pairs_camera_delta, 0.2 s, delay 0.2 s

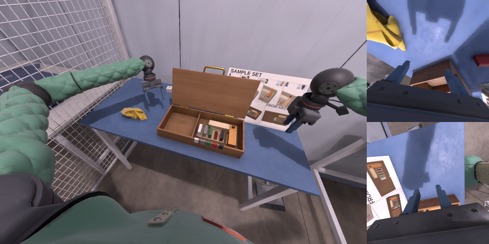R 458 19 534, 0 67 74, -31 71 -64, 40. L -173 -142 778, 17 89 42, 92 -29 26, 88. Base. Head 12 48. Camera 590, 0 -67 -74

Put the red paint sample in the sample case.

R: position x=+1 y=+0 z=+0 rotation rx=+0.0 ry=-0.1 rz=+0.1 | L: position x=+52 y=-63 z=+56 rotation rx=-1.0 ry=-5.3 rz=-6.7 | base forward=+0 left=+0 turn_left=+0.0
